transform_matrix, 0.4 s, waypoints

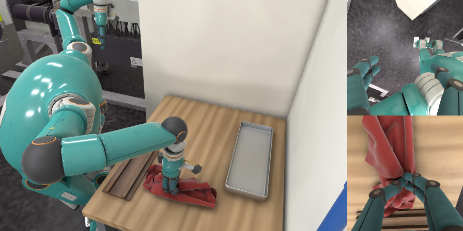R 347 -457 915, 0 0 -100, -58 -81 0, 0, tips 0 -5 145, 12 4 147, -12 5 147. L 197 328 1101, -10 -1 -99, -1 -100 1, 106, tips 0 62 145, 12 -61 146, -12 -61 146. Base. Camera 209 -950 1583, 21 77 -60, 97 -26 1
right matrix: 0.811 -0.585 0.003 0.347 -0.585 -0.811 -0.001 -0.457 0.003 -0.001 -1.000 0.915; gripper: 0.000; thumb: 0.000 -0.005 0.145; index: 0.012 0.004 0.147; middle: -0.012 0.005 0.147
left matrix: 0.995 -0.008 -0.100 0.197 -0.009 -1.000 -0.009 0.328 -0.100 0.010 -0.995 1.101; gripper: 0.106; thumb: 0.000 0.062 0.145; index: 0.012 -0.061 0.146; middle: -0.012 -0.061 0.146
base: 0.000 0.000 0.000

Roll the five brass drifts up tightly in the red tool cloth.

right matrix: 0.811 -0.585 0.002 0.357 -0.585 -0.811 0.000 -0.443 0.002 -0.001 -1.000 0.913; thumb: 0.000 0.020 0.130; index: 0.012 -0.016 0.136; middle: -0.012 -0.015 0.136
left matrix: 0.995 -0.008 -0.100 0.197 -0.009 -1.000 -0.009 0.327 -0.100 0.010 -0.995 1.101; gripper: 0.107; thumb: 0.000 0.063 0.145; index: 0.012 -0.061 0.147
